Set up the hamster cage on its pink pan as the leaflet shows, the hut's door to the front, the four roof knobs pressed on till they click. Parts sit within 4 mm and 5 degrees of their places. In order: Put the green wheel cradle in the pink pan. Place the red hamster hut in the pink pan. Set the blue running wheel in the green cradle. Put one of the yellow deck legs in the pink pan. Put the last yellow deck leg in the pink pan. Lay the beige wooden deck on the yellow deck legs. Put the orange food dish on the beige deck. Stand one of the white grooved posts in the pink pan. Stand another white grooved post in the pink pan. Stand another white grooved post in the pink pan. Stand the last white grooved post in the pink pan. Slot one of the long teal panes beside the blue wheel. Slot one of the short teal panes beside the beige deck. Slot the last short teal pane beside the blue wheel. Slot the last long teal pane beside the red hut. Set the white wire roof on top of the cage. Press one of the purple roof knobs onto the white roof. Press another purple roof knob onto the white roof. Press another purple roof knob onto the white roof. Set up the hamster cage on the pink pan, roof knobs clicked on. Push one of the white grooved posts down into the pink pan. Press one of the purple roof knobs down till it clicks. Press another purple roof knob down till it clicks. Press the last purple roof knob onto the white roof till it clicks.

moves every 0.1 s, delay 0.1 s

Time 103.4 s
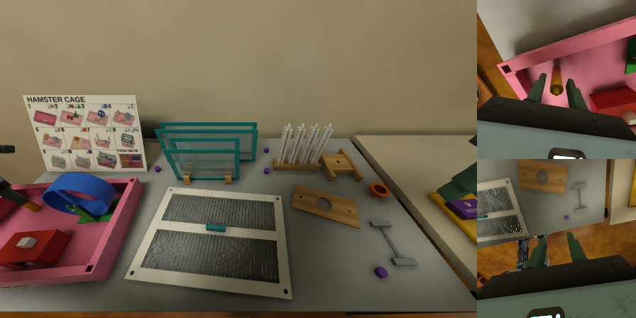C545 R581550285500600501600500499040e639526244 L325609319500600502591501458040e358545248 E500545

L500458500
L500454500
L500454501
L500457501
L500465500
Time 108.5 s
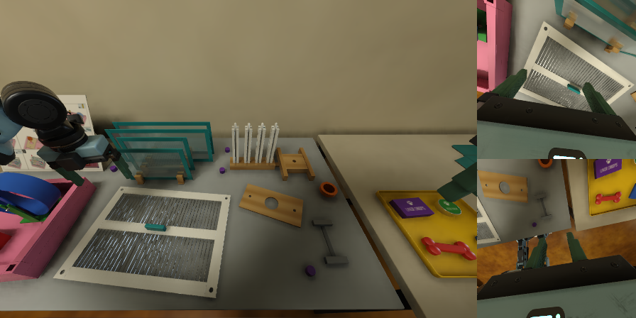C545 R581550285500600501600500499040e639526244 L411588322500600502596500527110e365541262 E500545

L553507502500488500500e522500531
L552507502500487500500e526499532
L552507501500487500500e529501532
L552508501500488500500e531503531
L552508502500488500500e532503529
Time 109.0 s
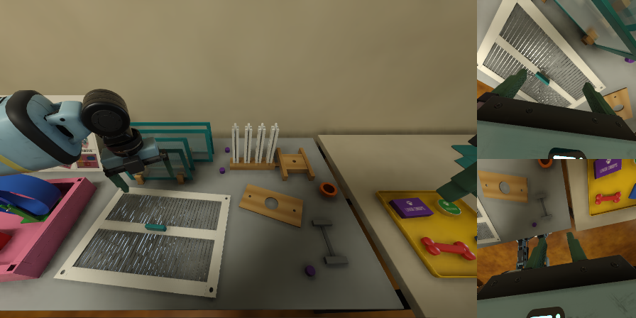C545 R581550285500600501600500499040e639526244 L441592323500600501587500549110e379542280 E500545

L552507502500488499500e536503528
L552506502501488499500e538503526
L552507502501487500500e540504524
L552507502500487500500e542504522
L553507502500488500500e546504520
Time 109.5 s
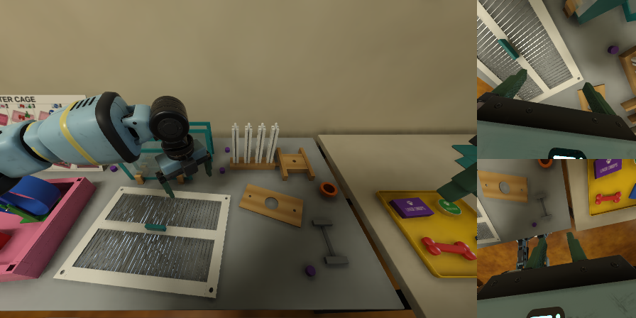C545 R581550285500600501600500499040e639526244 L470596324500600501573499568110e401544294 E500545

L553507502501488500500e545504516
L553507502501488499500e547504513
L552508502500488499500e548504510
L552508502501488500500
L553507502501488500500
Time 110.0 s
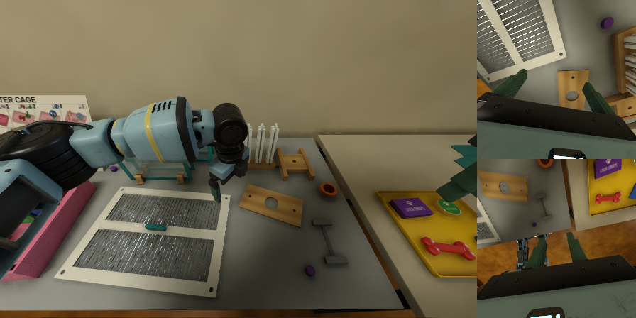C545 R581550285500600501600500499040e639526244 L499600325500600501555499583110e428547301 E500545

L553507502501488499500
L550512502501488499500
L546518502501489499500e547508494
L532526501500493499500e533512493
L517531501500497499500e519515494
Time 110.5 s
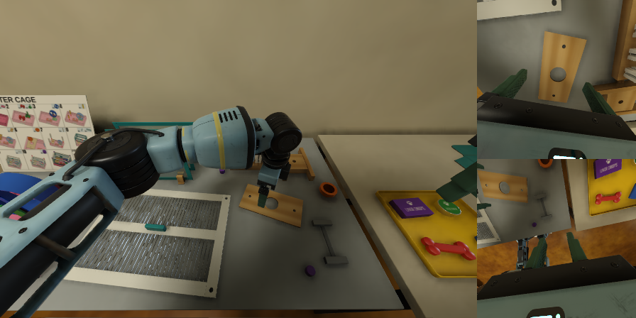C545 R581550285500600501600500499040e639526244 L526607325501600501536499593110e454551299 E500545

L506527501
L501518500501500500500
L500508500
hold
hold
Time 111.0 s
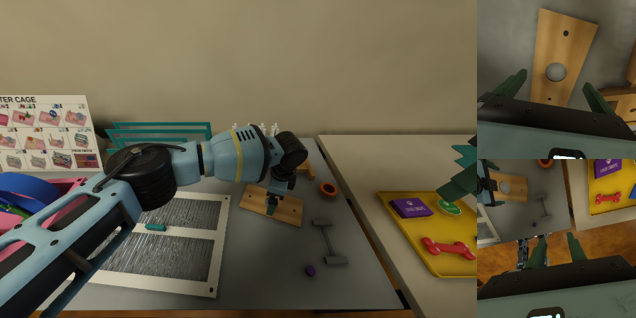C545 R581551285500600501600500499040e639526244 L529618326501600501534499594110e456556298 E500545

hold
hold
L498512500
L497523500500500499500
L498524500
L500518500
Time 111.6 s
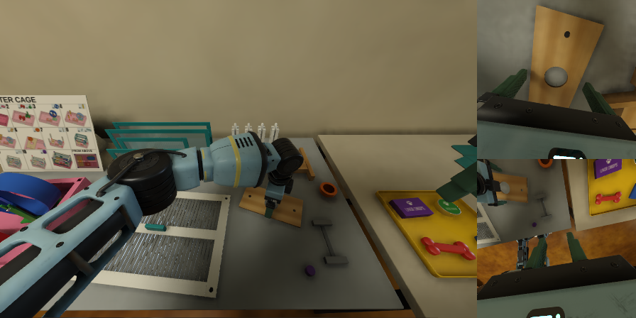C545 R581550285500600501600500499040e639526244 L528625326502600501534498594110e456560297 E500545

L501510500
hold
L500502499
L500502499500500500460
L500502500500500500460
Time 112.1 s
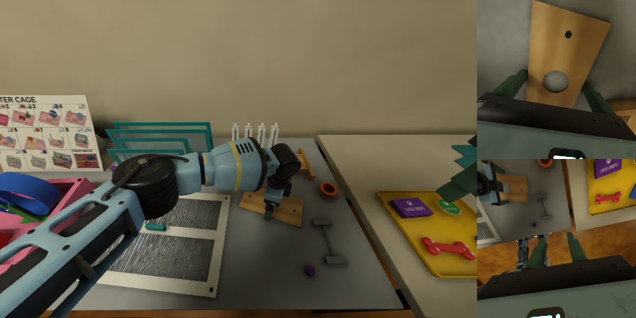C545 R581550285500600501600500499040e639526244 L528627326501600501534499594105e456561296 E500545

L500502500500500500460
L500502500500500500490
L500502499500500500490
L500502499500500500490
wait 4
L500492500
L500482500
L500475501e497484504
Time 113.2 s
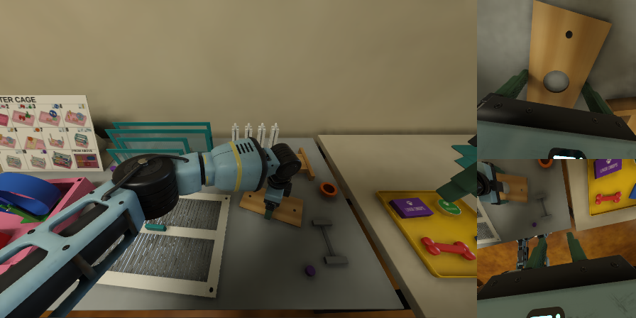C545 R581551285500600501600500499040e639526244 L528625326501600501534499594103e456560297 E500545

L500476500
L500485500
hold
hold
hold
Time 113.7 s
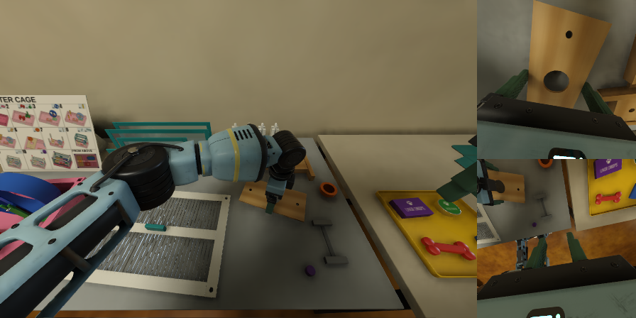C545 R581550285500600501600500499040e639526244 L528617326501600501534499594103e455555298 E500545

B500501500
B498504500
B495510500
L499499499 B491517500
B488524500
B486529501
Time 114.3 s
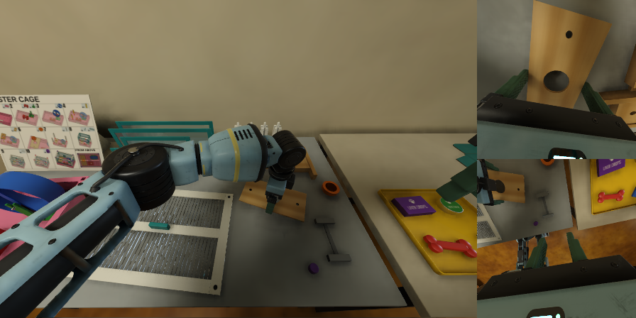C545 R581551285499600501600501499040e637526243 L528617325501600501534499594103e453555297 E500545

B485532501
B484533501
B484532500
B485529500
B487525500
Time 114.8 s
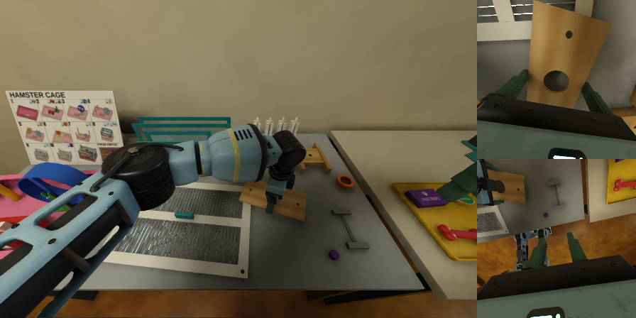C545 R581550285500600501600500499040e638526243 L528617326502600501534498594103e454555297 E500545

B490520500
B493514500
B497506500
hold
hold
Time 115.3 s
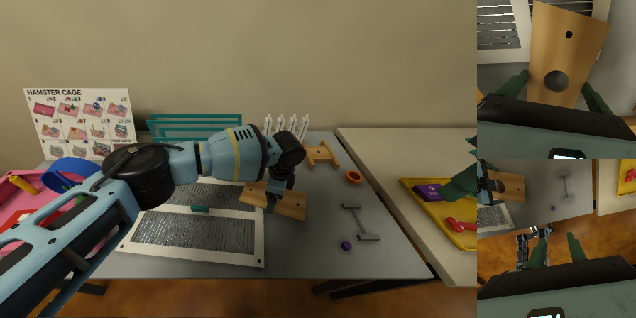C545 R581550285500600501600500499040e640526244 L528617326502600501534498594103e456556298 E500545

hold
hold
L496490499
L490482500500501500500
L475481499500504500500
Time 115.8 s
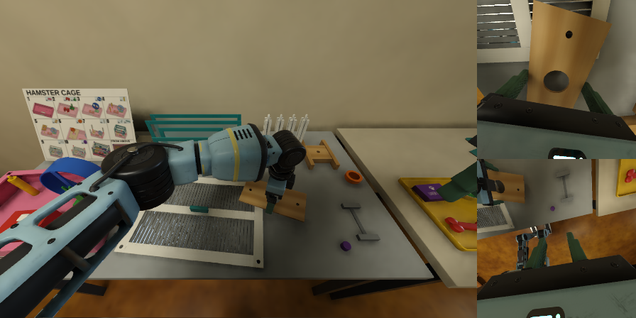C545 R581550285500600501600500499040e639526244 L527614325502600501535498594103e453554299 E500545

L459484498499506500500
L450486497499507500500e448492505
L447487497499508501500e448490502
L448487497500508501500e449491498
L448487497499508501500e448492494
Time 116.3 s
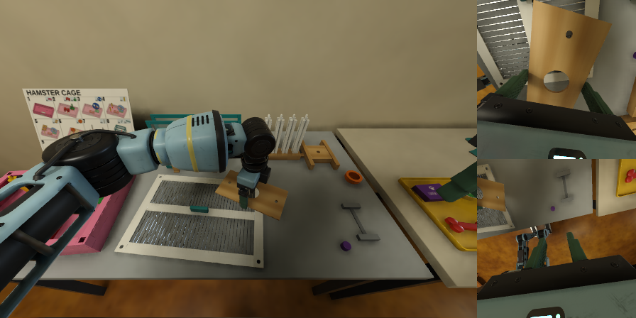C545 R581551285500600501600500499040e639526244 L504606324501600501546498589103e426549300 E500545

L447487497499508500500e450493491
L447488497499508500500e451493488
L448487497500507501500e453492485
L448487497500507501500e455492482
L448487498499508500500e456493479
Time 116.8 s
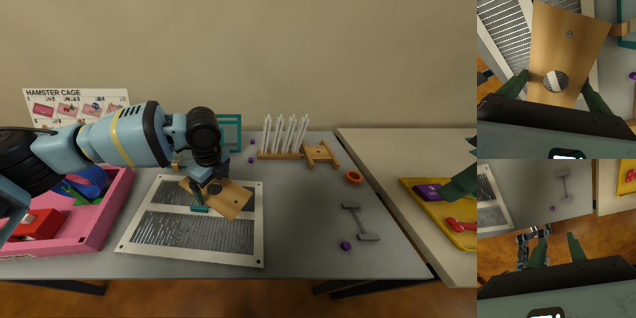C545 R581550285500600501600500499040e639526244 L475599323501600502558498581103e399545293 E500545

L448487498499508500500e459493477
L449487497499507501500e461494475
L449487497500507500500e464494473
L449487497500508500500e466494471
L449487498500508500500e470495471
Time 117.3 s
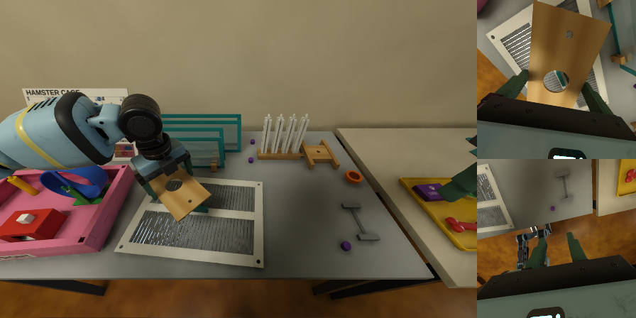C545 R581550285500600501600501499040e639526244 L446592321501600502570498572103e378542278 E500545

L449488498499507500500e472496470
L449488497499507500500e474496469
L448486498500508501500e476496468
L449487498500508501500e479497469
L449488497500507500500
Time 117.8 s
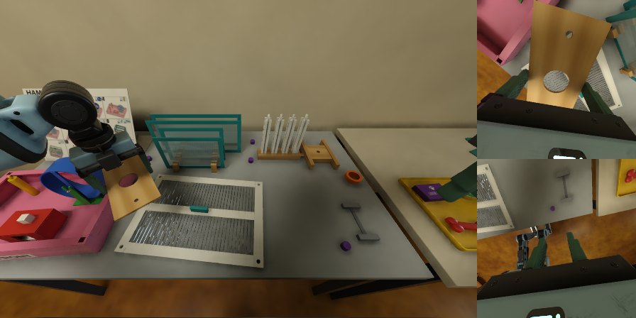C545 R581551285500600501600500499040e639526244 L417585320501600501580499560103e364540261 E500545

L449488497500507500500
L449487498500508500500
L449487498500508500500
L449487498500508501500
L449487498500508501500
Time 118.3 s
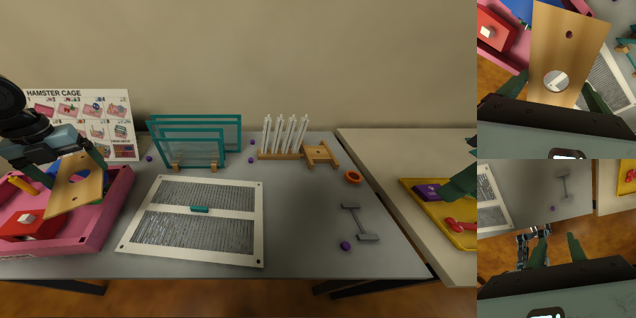C545 R581551285500600501600500499040e639526244 L389578319501600501588498548103e357540247 E500545

L449487498500507500500
L448487498500507500500
L449487499500508501500
L449486499500508501500e498495496
L449487498500507501500e499494499
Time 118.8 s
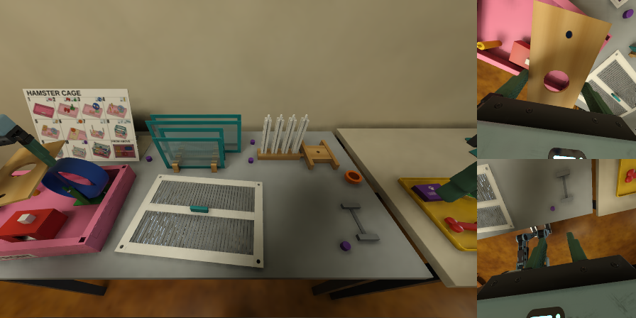C545 R581551285500600501600500499040e639526244 L360571317501600501594499534103e356539243 E500545

L448488498500507501500e501495504
Re500500499 L448490499500508501500e503495508
L448493499501508500500e504494511
L448502499501508501500e505495514
L450511499500508501500
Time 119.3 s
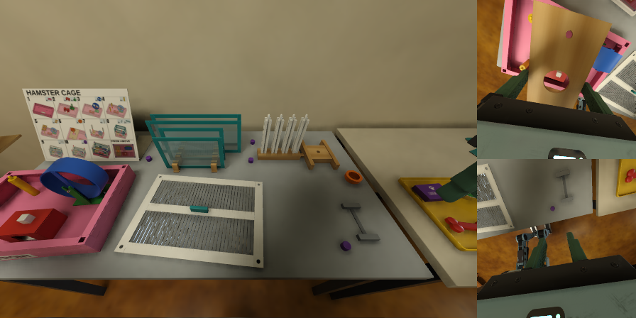C545 R581550285500600501600500499040e639526244 L332566315501600502598498520103e357535247 E500545

L456524499500506501500
L464536500500505502500
L474545500500504502500
L483548501
L491543501501501501500
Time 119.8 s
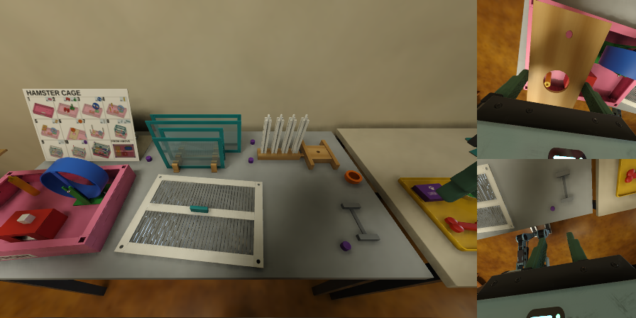C545 R581551285500600501600500499040e639526244 L312584314500600501599500510103e361540255 E500545

L497535501
L499525500
L500516500
L500508500
hold
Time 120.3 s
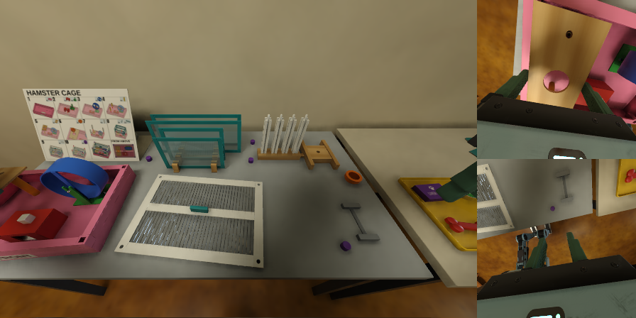C545 R581551285500600501600500499040e639526244 L310599314499600502600500510103e361545255 E500545

hold
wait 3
L501499501
hold
hold
hold
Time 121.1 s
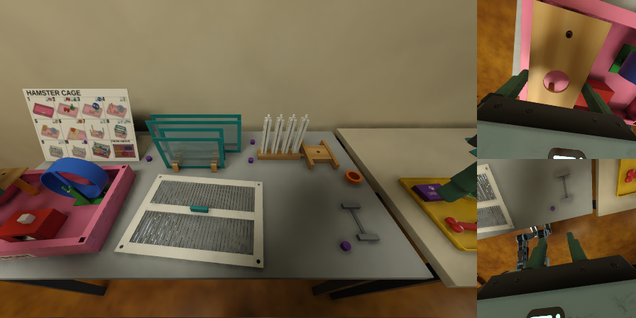C545 R581551285500600501600500499040e639526244 L310599315499600502600500510103e361545255 E500545

L500501500
L501503500
L501505500500501500500
L500505500
L500505500
L500505500
